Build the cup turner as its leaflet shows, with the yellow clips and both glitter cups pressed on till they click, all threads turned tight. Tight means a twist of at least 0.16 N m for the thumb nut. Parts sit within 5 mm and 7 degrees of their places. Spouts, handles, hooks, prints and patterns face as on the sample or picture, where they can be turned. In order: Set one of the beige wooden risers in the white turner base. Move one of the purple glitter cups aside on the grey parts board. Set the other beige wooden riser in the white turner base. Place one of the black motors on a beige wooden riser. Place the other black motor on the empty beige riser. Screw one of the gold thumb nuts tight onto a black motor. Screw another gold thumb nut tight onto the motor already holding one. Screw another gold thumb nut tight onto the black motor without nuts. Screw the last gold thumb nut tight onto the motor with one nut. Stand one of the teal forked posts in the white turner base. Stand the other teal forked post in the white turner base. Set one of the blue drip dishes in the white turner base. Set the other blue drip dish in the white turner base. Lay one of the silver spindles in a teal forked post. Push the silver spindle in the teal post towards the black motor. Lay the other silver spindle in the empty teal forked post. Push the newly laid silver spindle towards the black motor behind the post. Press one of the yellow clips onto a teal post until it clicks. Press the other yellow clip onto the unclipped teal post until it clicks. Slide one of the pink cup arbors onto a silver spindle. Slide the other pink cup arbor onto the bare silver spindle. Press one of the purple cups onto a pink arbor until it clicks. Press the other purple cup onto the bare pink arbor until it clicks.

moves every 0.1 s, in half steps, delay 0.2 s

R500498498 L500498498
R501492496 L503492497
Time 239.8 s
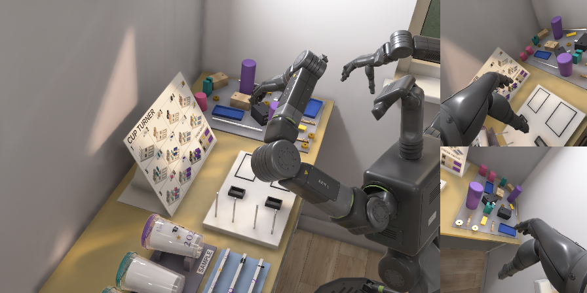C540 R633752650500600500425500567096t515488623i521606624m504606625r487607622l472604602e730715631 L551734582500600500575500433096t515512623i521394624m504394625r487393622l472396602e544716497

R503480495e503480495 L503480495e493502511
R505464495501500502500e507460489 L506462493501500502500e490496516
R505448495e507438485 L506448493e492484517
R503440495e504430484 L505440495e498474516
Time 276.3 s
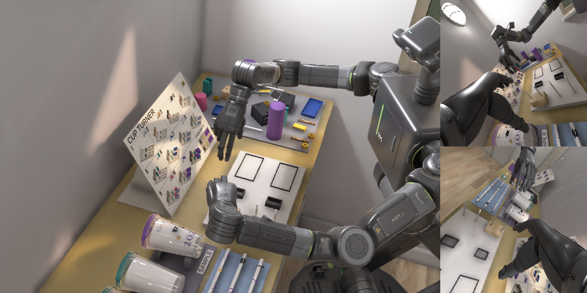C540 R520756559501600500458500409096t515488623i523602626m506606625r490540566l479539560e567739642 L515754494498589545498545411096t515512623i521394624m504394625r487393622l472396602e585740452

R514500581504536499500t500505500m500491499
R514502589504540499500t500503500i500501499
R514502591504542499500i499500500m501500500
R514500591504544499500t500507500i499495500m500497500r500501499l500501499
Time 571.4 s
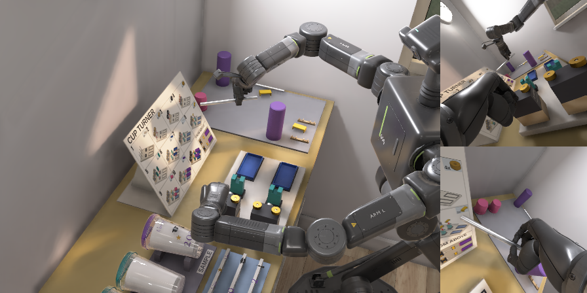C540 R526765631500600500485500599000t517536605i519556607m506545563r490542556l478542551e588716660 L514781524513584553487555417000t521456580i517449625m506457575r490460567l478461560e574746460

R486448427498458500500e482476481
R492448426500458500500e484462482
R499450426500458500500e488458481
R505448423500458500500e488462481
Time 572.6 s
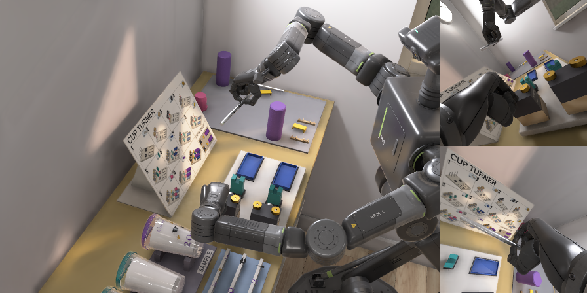C540 R529736587500600500416500554000t517536605i519556607m506545563r490542556l478542551e578697648 L514781524513584553487555417000t521456580i517449625m506457575r490460567l478461560e574746459

R513540452498476500500
R509564471500484500500
R504566484500492500500 L503528503
R501566496
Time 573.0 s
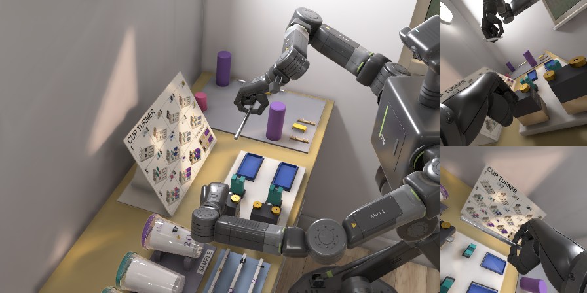C540 R532739575500600500407500536000t517536605i519556607m506545563r490542556l478542551e575696643 L514781524513584553487555417000t521456580i517449625m506457575r490460567l478461560e574746460

R500560500
R500562502
R498560501e497524503
R498562501e497524503
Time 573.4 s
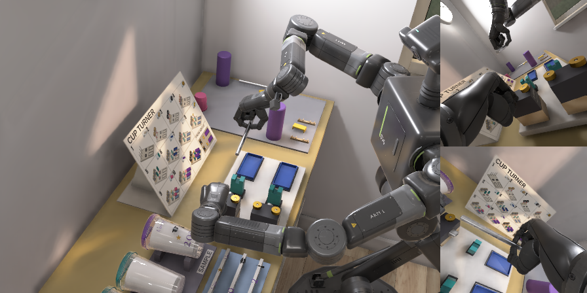C540 R533751574500600500406500534000t517536605i519556607m506545563r490542556l478542551e573702643 L514781524513584553487555417000t521456580i517449625m506457575r490460567l478461560e574746460

R500560502e496526499
R500560500e496530501
R500560500e496530499
R498560500t504519489r500501499l500500499
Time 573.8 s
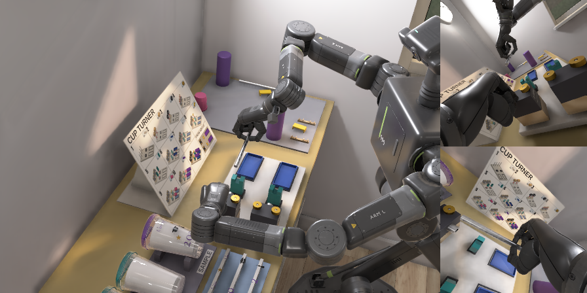C540 R533763574500600500406500534000t517536605i519556607m506545563r490542556l478542551e573707643 L514781524513584553487555417000t521456580i517449625m506457575r490460567l478461560e574746459

R498560501
R498560500e497542497
R500560500
R500556500 Li500499500
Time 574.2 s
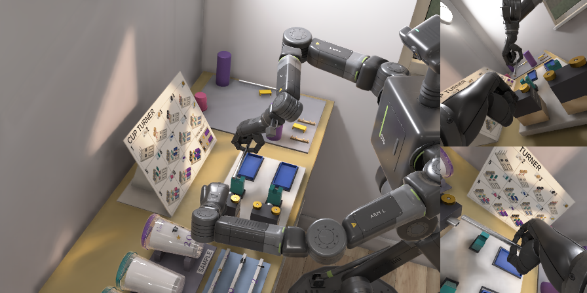C540 R533775574500600500406500534000t518536605i519556607m506545563r490543556l478542551e572713643 L514781524513584553487555417000t521456580i517449625m506457575r490460567l478461560e574746460

R500548502
R500530502
R498512501
hold
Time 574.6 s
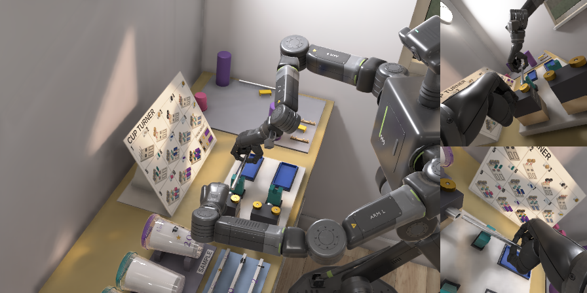C540 R533785574500600500406500534000t518536605i519556607m506545563r490543555l478542550e571720642 L514781524513584553487555417000t521456580i517449625m506457575r490460567l478461560e574746459

Li500500499
hold
R500502500
R500506500502500499500
R498510500
R498510501505500497500
